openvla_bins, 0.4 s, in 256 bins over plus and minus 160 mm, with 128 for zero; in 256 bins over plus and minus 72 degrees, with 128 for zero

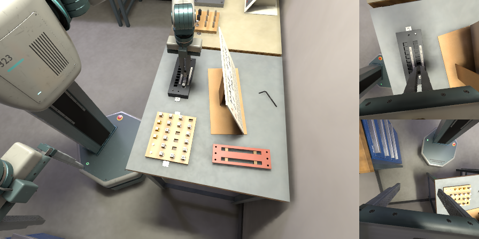R -294 173 452, 5 45 89, 44 -81 38, 128. L 26 -218 839, 5 46 89, 98 15 -13, 11. Base. Camera 1540, -5 -45 -89

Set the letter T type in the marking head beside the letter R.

128 128 128 128 128 128 255 130 133 143 128 128 128 14 128 128 128
